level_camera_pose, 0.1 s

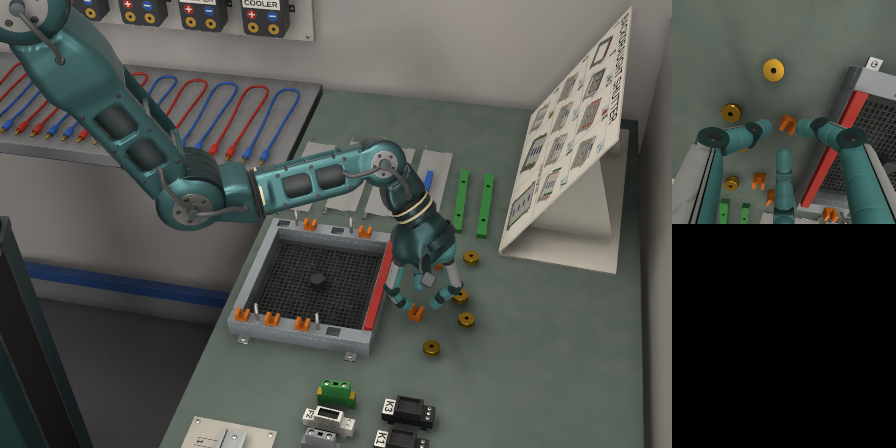R 93 966 937, 0 100 0, -87 0 50, 31, tips 0 -24 153, 20 12 152, -21 12 152. Base. Camera 1022, -2 66 75, 100 4 0
R523742484500600500413500550031t500500500i500500500m500500500 B500500500

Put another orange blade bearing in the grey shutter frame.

R523747485500600500413500549031
